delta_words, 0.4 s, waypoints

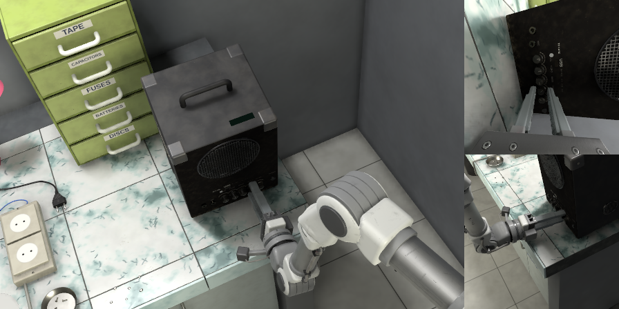R -93 1136 745, -34 9 94, 16 -98 15, 23. Camera 1192, -10 79 60, 99 12 0

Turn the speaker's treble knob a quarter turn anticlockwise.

R right 0 tipnear 3 cw 1 tipleft 10 close 23
